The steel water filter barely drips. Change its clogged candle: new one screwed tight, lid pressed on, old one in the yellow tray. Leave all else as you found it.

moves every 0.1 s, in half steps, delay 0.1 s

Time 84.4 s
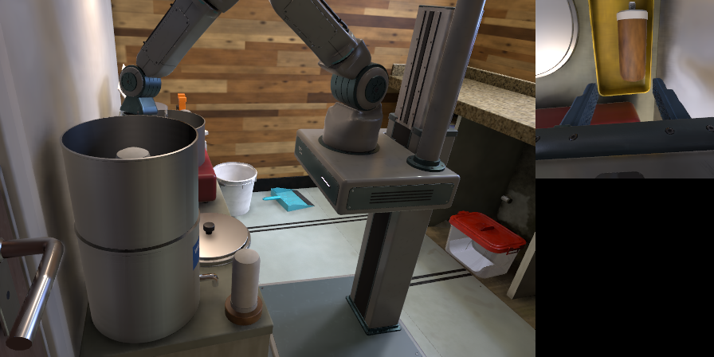C526 R428610452492598484408486464066e496490457

R587448480507474500500
R601468478507474500500
R605480475507474500500
R606490474506474499500
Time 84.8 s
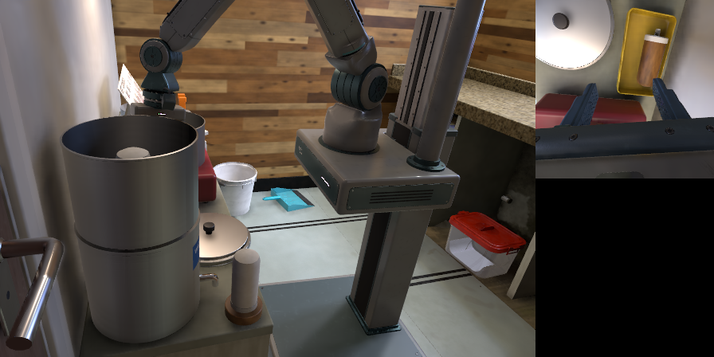C526 R445597448493599488417488446066e512477457

R607496472507474498500
R608498468507474498500
R606500464506474499500
R600500455506474499500
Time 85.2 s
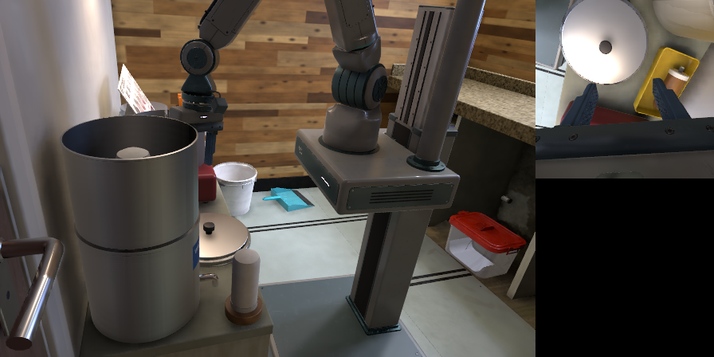C526 R468595442496600491429491430066e526469458

R595500446507474498500
R585500431507474498500
R572500419504474498500e542502466
R555500409504474498500e532510457
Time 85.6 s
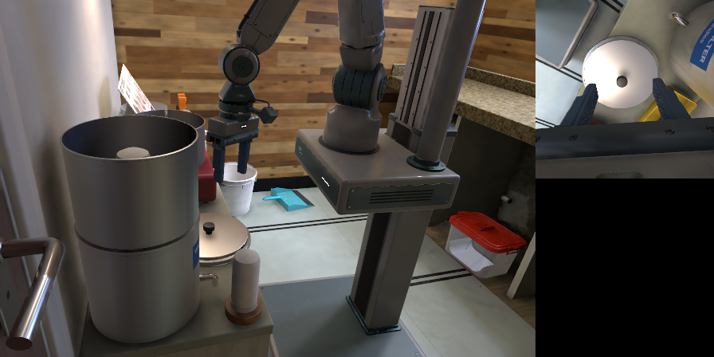C526 R490595429498600495446495416066e540466454

R539500400505474496500
R521502394505474496500
R509504393504474498500
R505510392503474500500
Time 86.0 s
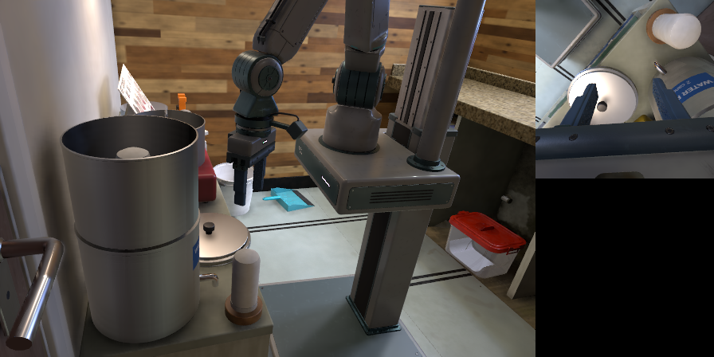C526 R497595410500600499461499408066e542469446

R505518399500474500500
R503528425500474500500
R502532454500476500500
R500520480498486499500
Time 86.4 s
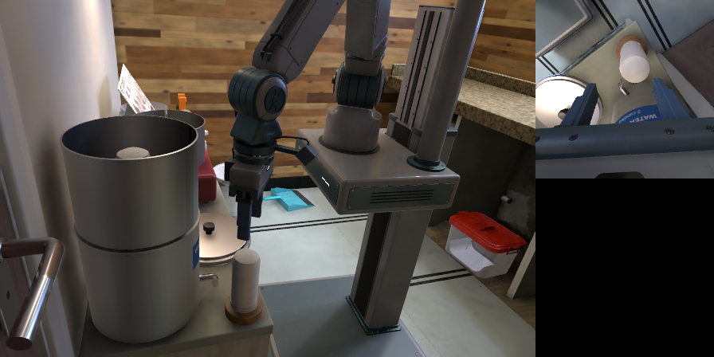C526 R499599389500600501480501402066e541477434

hold
R499500502
hold
R500504500499498502500
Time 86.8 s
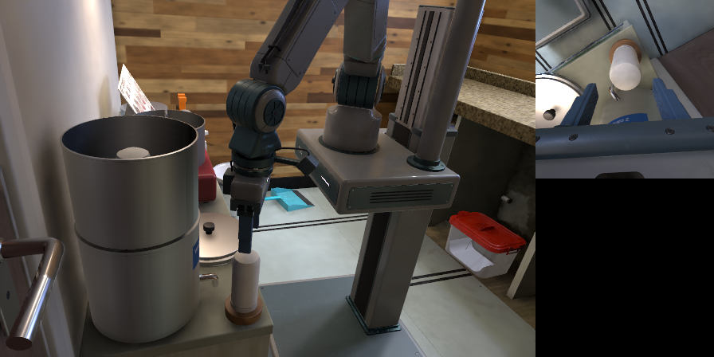C526 R499602387501600500486500401066e540479432

R497518500499486502500
R497532500499474502500
R497542498499470502500
R497544500502470501500
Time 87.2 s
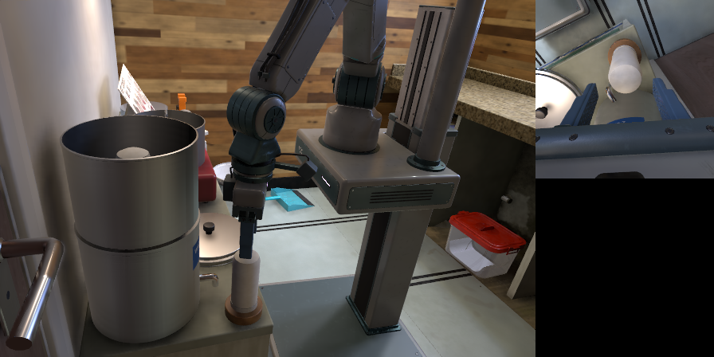C526 R498606386500600500496500400066e538481430

R500544500502470501500
R500540500500472500500
R500530500500482500500
R500522500
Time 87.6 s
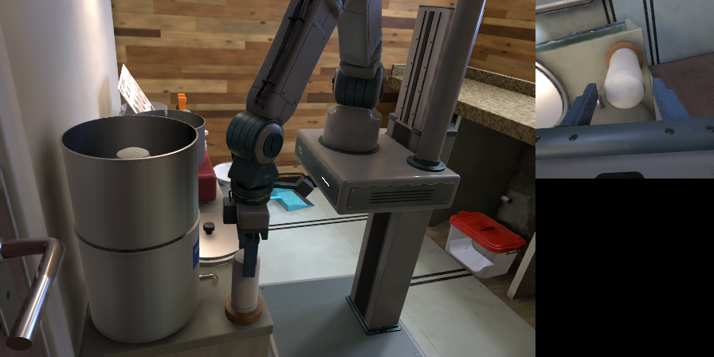C526 R498615386500600500518500402066e533486427

R500512500
hold
hold
R502500501500500500460
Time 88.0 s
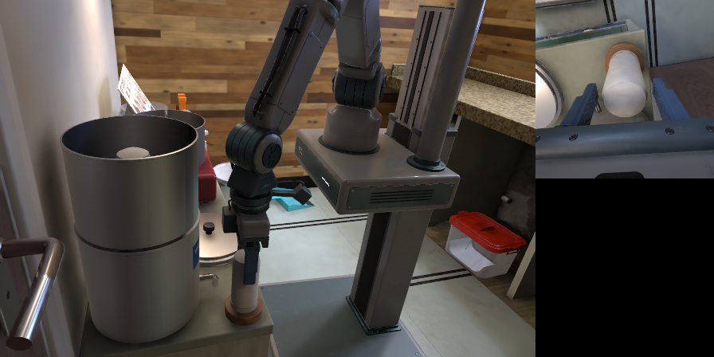C526 R498618386500600500521500402066e532488426

R500500500500500500460
R500500500500500500460
R500500500500500500490
R500500500499500502490
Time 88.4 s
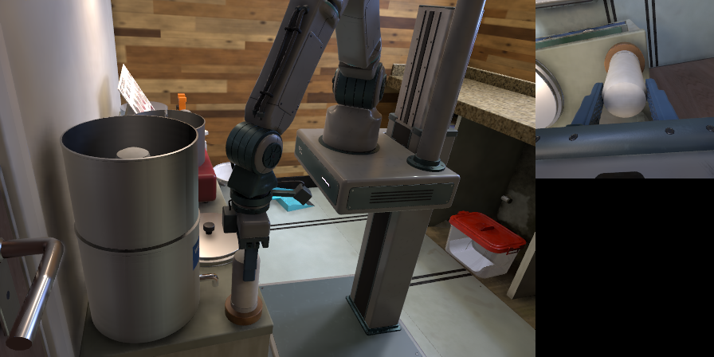C526 R498618386500600500521500402049e532488426

R500490500497500500490
R499474502498500499500
R499450502500490500500
R500428500500476500500
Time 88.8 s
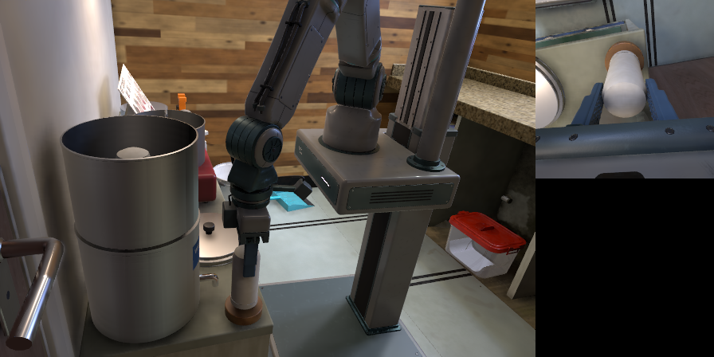C526 R498615387500600500521500402049e532486427

R502414501500468500500
R500408503502464501500
R502408501502462501500
R501408498500462500500
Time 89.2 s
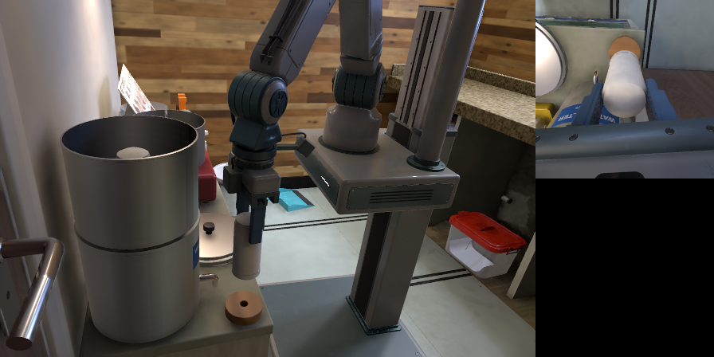C526 R498597387499600500545500411049e536477437

R500406500500462500500
R500406503500462500500
R499408502500462500500
R497408500500462500500
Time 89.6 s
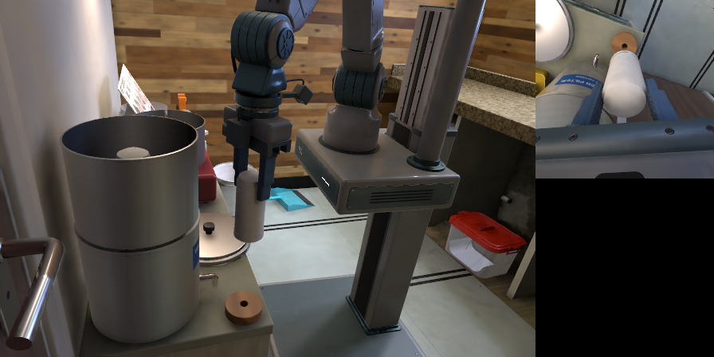C526 R498577387499600499568500427049e539469447

R493408502502462501500
R492408504502462501500
R489410504500462500500
R485410504500462500500
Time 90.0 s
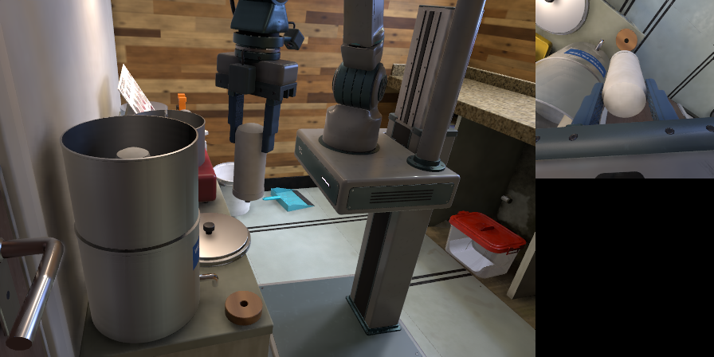C526 R497557387499600500586500450049e541465456

R478410506500462500500
R471412509500462500500
R459420512500462500500
R445430517502464501500e488504499
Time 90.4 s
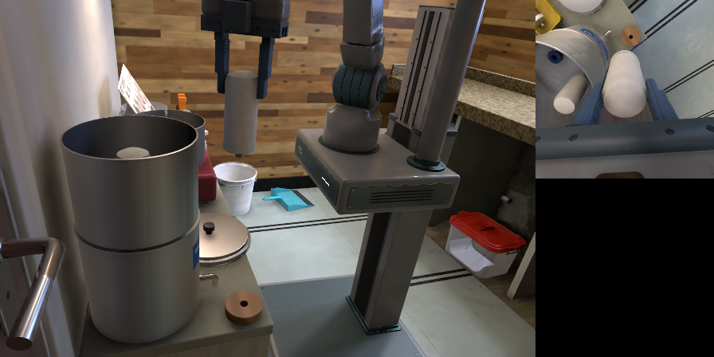C526 R492538389500600499597500476049e541463461

R431448519502464501500
R423470520500462500500
R413488523500462500500
R411496524500462503500
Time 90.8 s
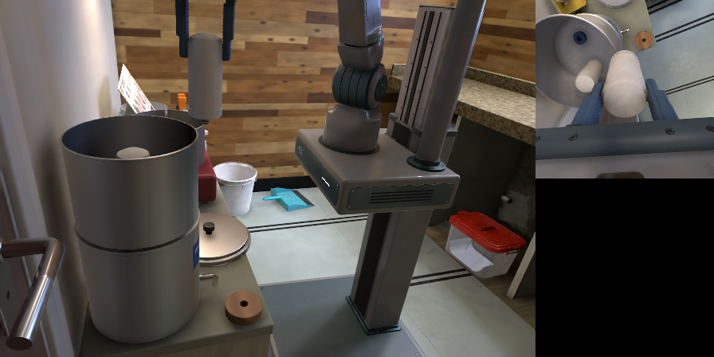C526 R476528393500600500600500504049e536465459

R413510523500462503500
R419526522500462500500
R429546519500462500500
R441564516500462503500
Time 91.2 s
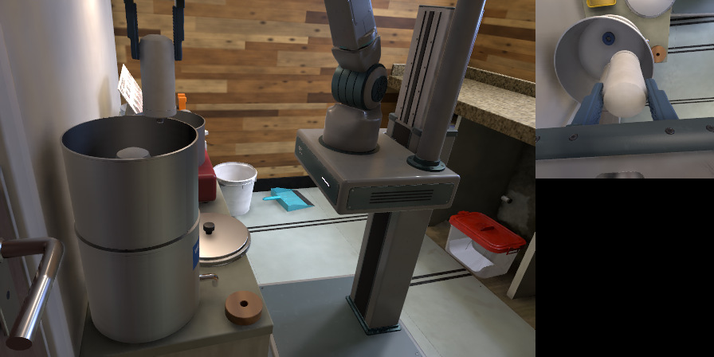C526 R458532397500600500595500532049e525470457

R457576511500462503500
R471582509500462500500
R481584506500462500500
R488584503502462501500
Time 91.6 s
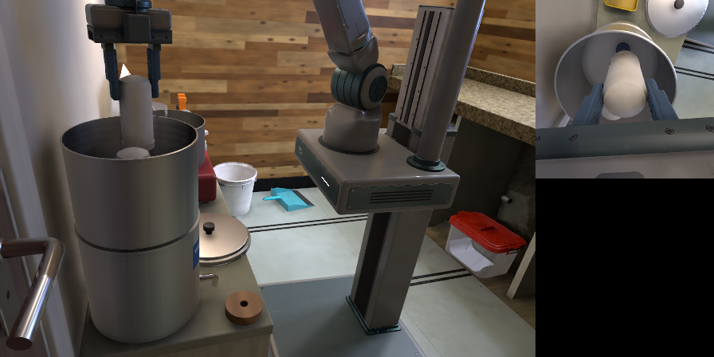C526 R449549399500600500581500558049e517474456

R494570501500470500500
R499552502500482500500
R499528502499490502500
R502510501
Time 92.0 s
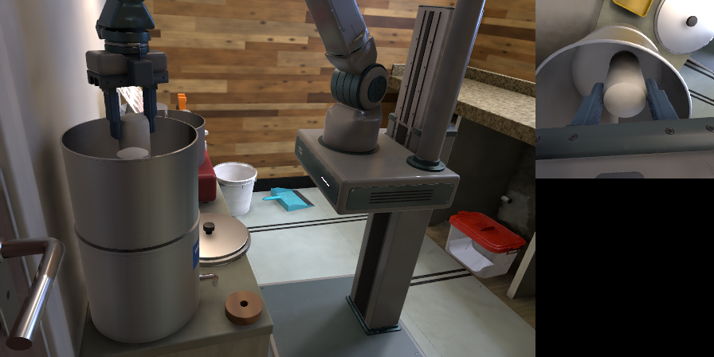C526 R448563400500600500569500573049e512477455

R500500500500500500500
hold
hold
hold
R500502500
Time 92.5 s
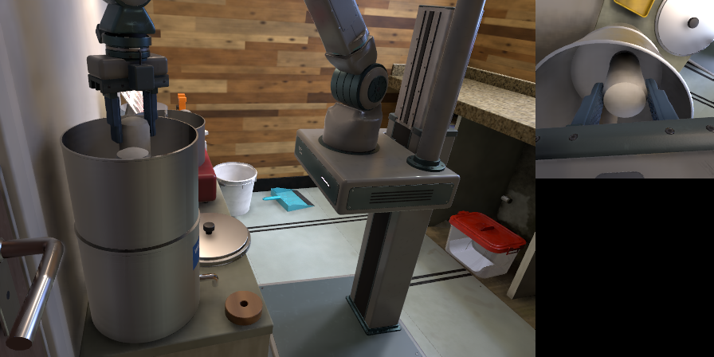C526 R448564400500600500568501573049e512478455

R500506500501500498500
R500508500
R500506500
R500506500
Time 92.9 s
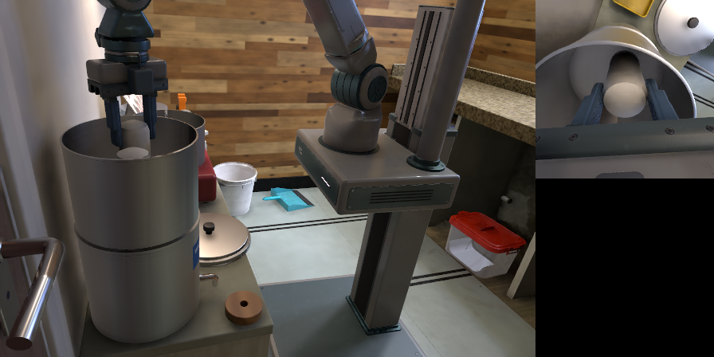C526 R448566399500600500568499573049e511478454

R499508502
R499508502
R499508502
R500498500
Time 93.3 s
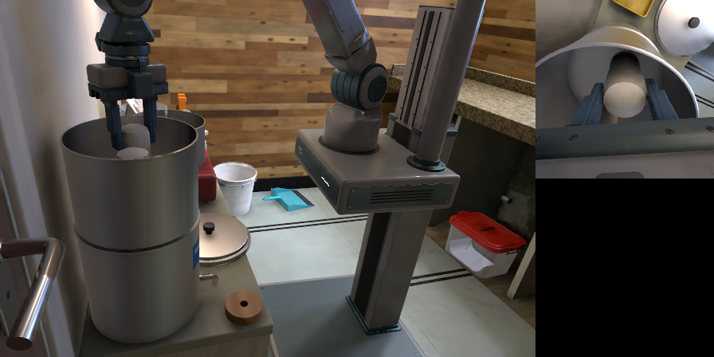C526 R448567400501600500568499573049e511479454

hold
hold
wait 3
R500498500499544502500
R500500500498590503500
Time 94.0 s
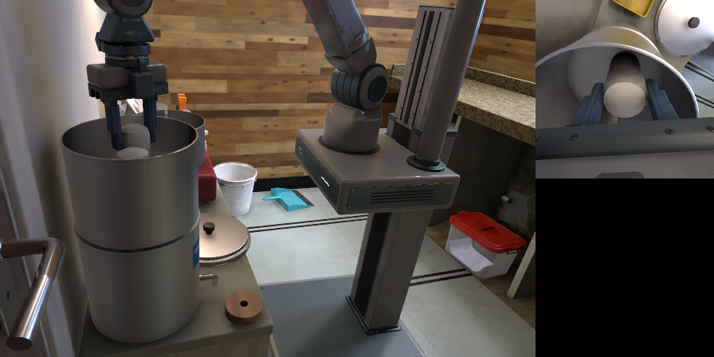C526 R448567400501600500568499573049e511479454

R500500500498606503500
R500500500498606503500
R500500500498606503500
R500500500498606503500
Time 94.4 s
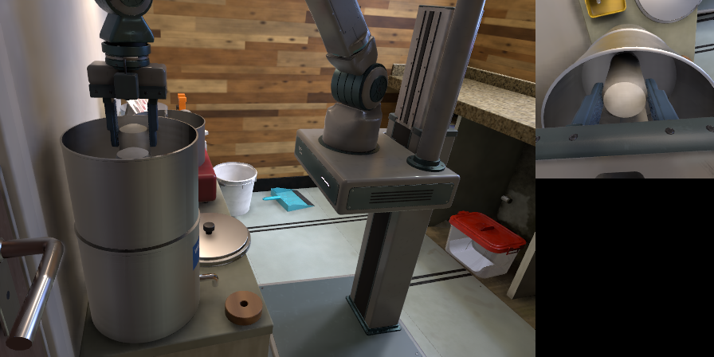C526 R448567400500600500599500510049e514479450

R500500500498608503500
R500500500498608503500e521502475
R500500500498606503500
R499500502499606502500
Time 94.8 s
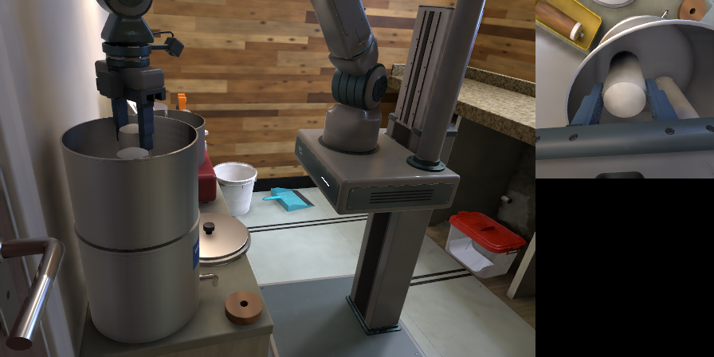C526 R448567400500600500576500435049e517479446

R499500502497606500500
R499500502497608500500
R500500500497608500500
R500500500497606500500e516508475
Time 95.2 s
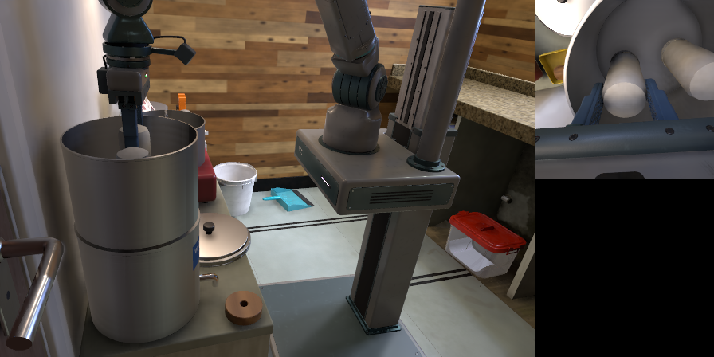C526 R448567400499600501507501400049e521480442

R500500500496606502500
R500500500496608502500
R499500502494608501500
R499500502494606501500
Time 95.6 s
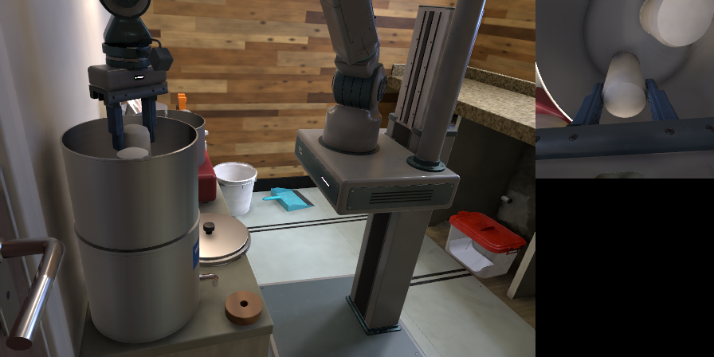C526 R448567399500600502433501425049e524482436

R499500502496606502500
R499500502496608502500e519512474
R499500502496608502500
R499500502498606503500
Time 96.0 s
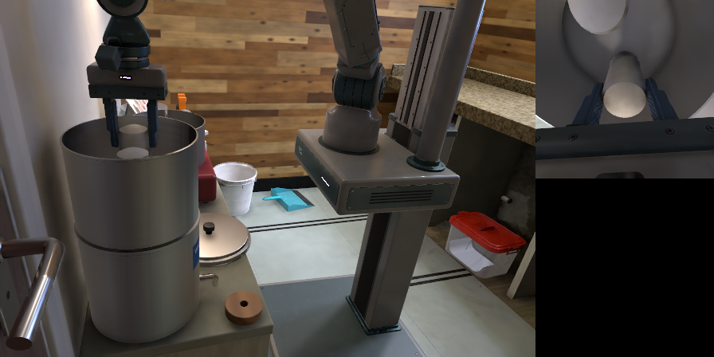C526 R448568399501600501400501496049e527485431

R499500502498606503500
R499500502499600502500
R500500503499562502500
R500500503499522502500
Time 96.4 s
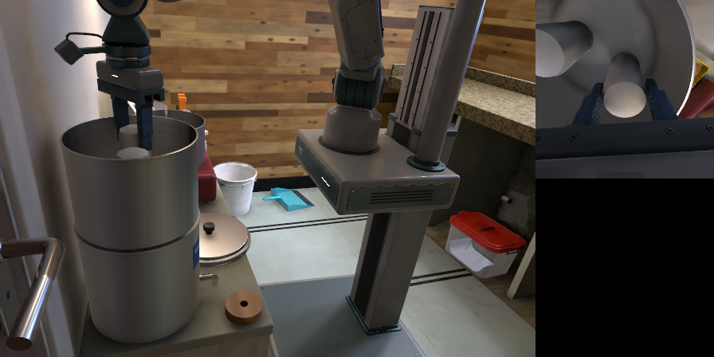C526 R448568399500600500426500567049e530488426

hold
hold
R500500503502454501510
R500500503502406501509
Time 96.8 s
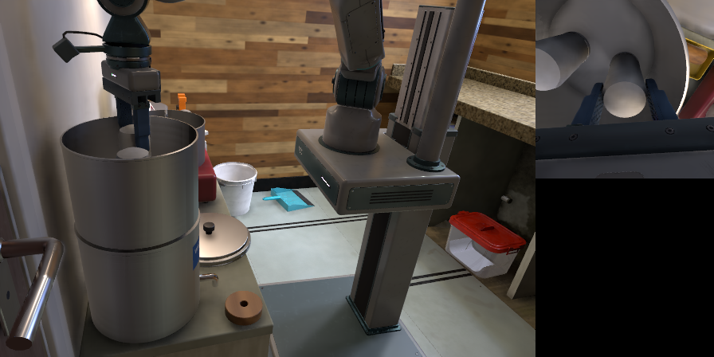C526 R448568399500600500433500574049e530489426

R500498500502388501500e489482522
R500498500502388501500
R501500498502388501500
R499500502502388501500
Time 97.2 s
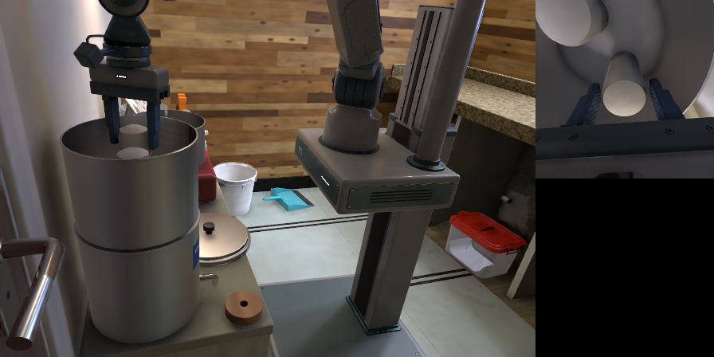C526 R448568400499600500400499498058e527484432

R499498502500388500500
R498500499500388500500
R500500500502388501500
R500500500502388501500e489494519
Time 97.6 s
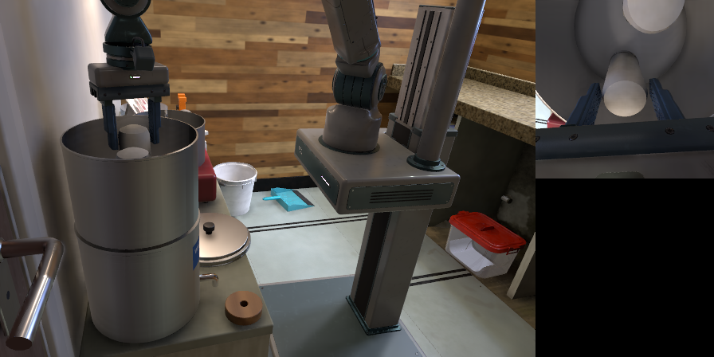C526 R448568400499600500427499432058e524482436

R500498500502390501500
R501500498502390501500
R500500500503388500500
R500500500503388500500
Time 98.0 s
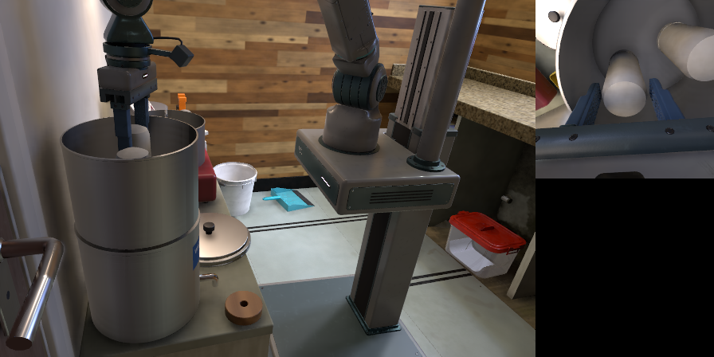C526 R448568399499600500502500400058e521480441

R500500500500388500500
R502500501500388500500
R500500503502390501500
R500500500502390501500
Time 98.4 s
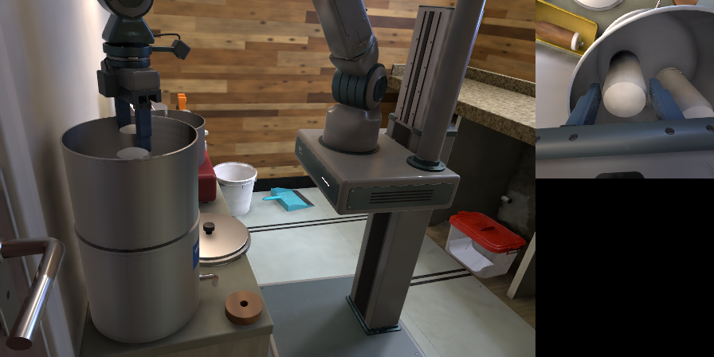C526 R448568400500600500576500435058e517479446

R500500500502388501500
R500498500502388501500e487500515
R500500500502388501500
R500500500502388501500
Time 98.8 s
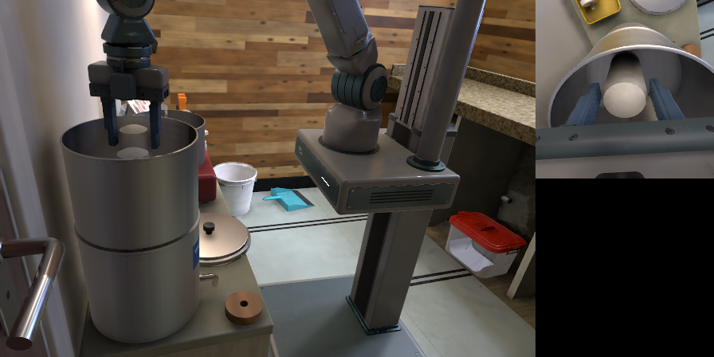C526 R448568400499600500599501512058e514479451

R499500502502390501500
R500500500502390501500
R501500498502388501500
R500500500503388500500
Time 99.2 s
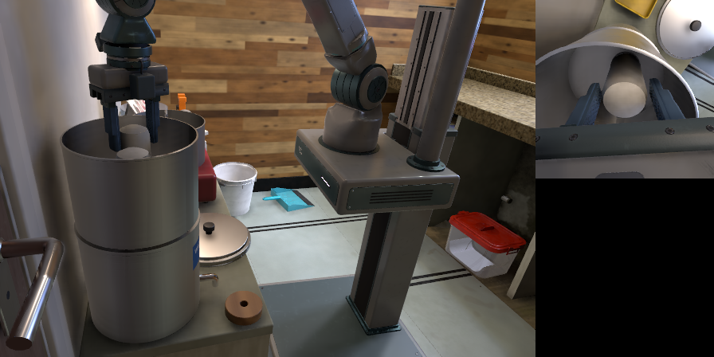C526 R448568399499600500558501581058e510479455

R499500502503388500500
R500500500500396500500e487502515
R500500500500436500500
R500500500500476500500
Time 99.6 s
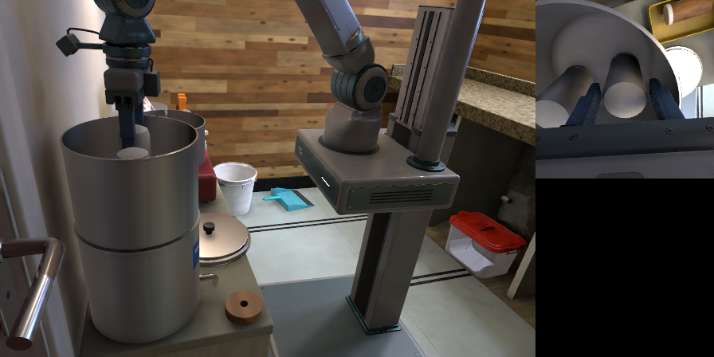C526 R448568399499600500480500598058e507479459

hold
hold
R502500501500548500460
R502502501498594499460
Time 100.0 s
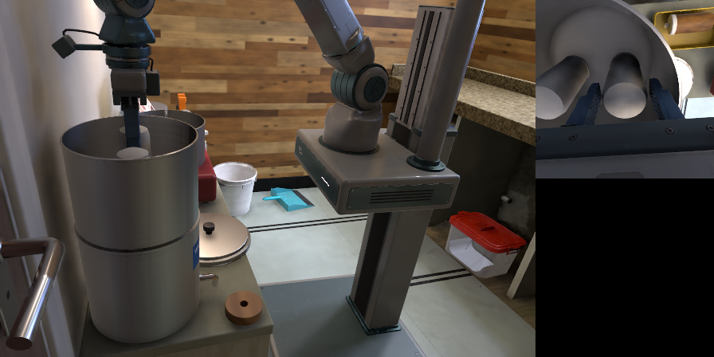C526 R448568399500600500470500595058e506480459

R500502500498612499460
R500500500497612500490
R500500500497612500490
R500500500497612500490
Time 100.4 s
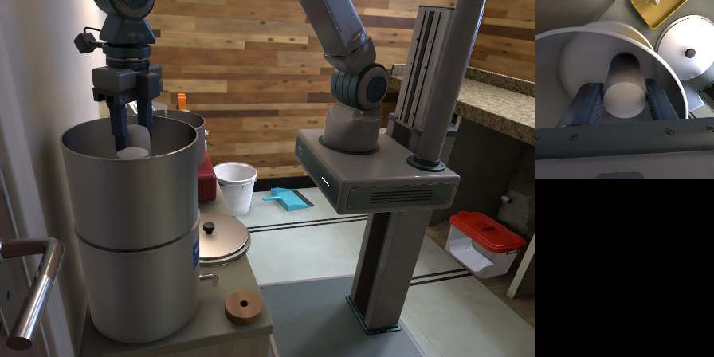C526 R448568400500600501543500590049e510479456

R500500500497612500500
R500500500497612500500e521498478
R500500500496612502500
R500500500496612502500
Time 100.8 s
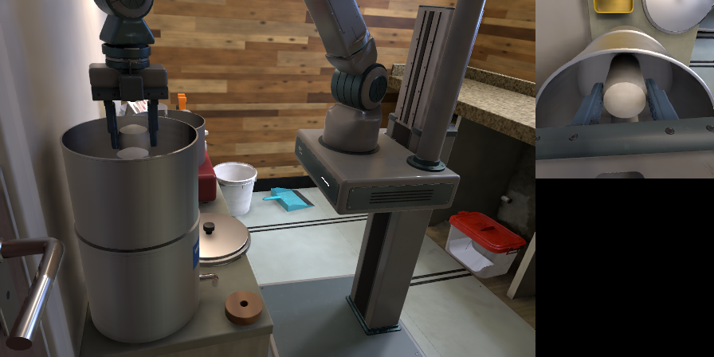C526 R448568400500600501596500528049e513479451

R498500499496612502500
R498500499496612502500
R498500499496610502500
R498500499497610500500
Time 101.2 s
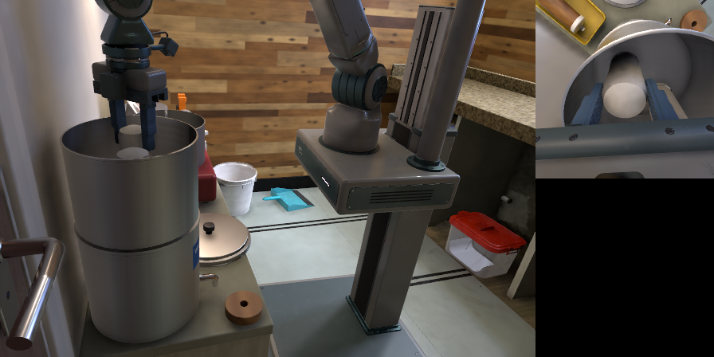C526 R448568400500600501585500447049e516479447

R498500499497612500500e521504475
R498500499497612500500
R497500500497612500500
R499500502497612500500
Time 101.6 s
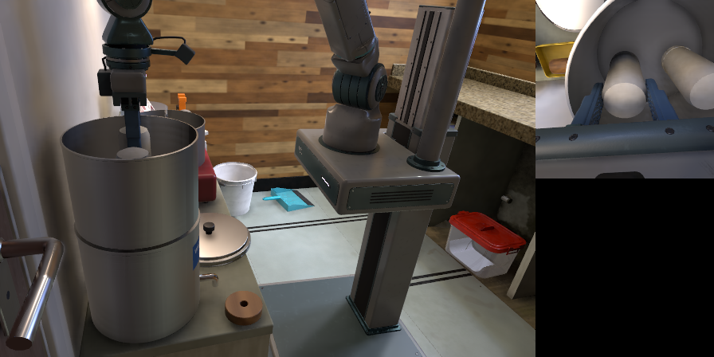C526 R448568400500600501518501402049e520480442

R499500502496612502500
R499500502496612502500
R499500502496612502500
R499500502496612502500e520510473
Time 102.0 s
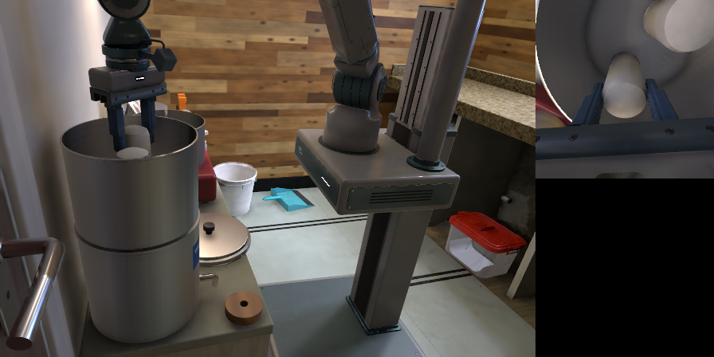C526 R448568399500600501439501420049e523482437

R499500502496612502500
R499500502498612503500
R499500502498612503500
R499500502498612503500
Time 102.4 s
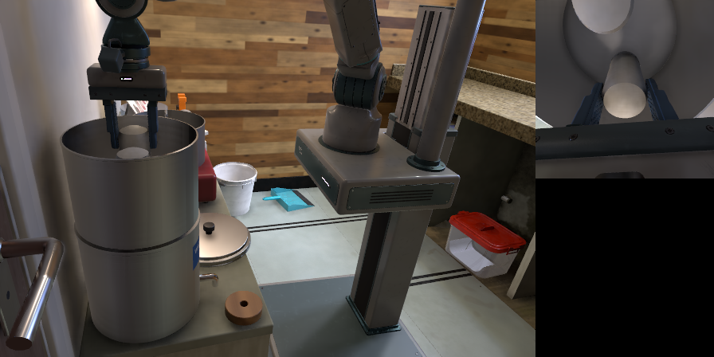C526 R448568399501600501400501492049e526485431

R499500502498612503500
R500500503499604502500
R500500503499564502500
R500500503499522502500
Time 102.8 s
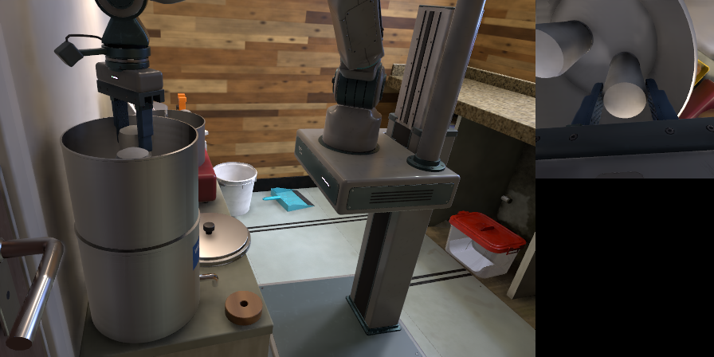C526 R448568399500600500426500567049e529488426

hold
hold
R500498503500454503510e500494507
R500498503500408503509
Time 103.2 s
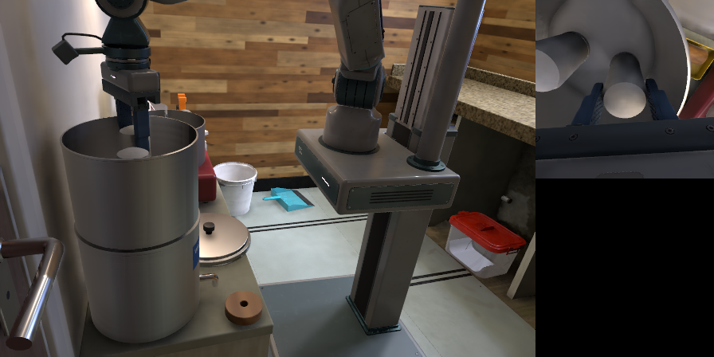C526 R448568399500600500433500574049e530489425

R500498503500388503500
R500500500502386501500
R500500497502386501500
R498500499502388501500
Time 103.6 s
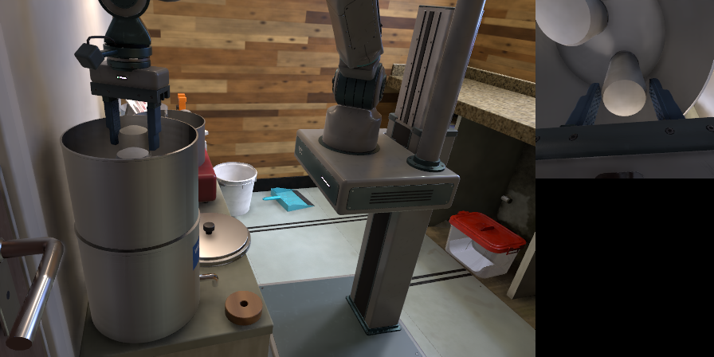C526 R448568400500600500400500508058e527485430

R500498503502390501500
R500500500502390501500e487488521
R500500500500388500500
R500500500500388500500
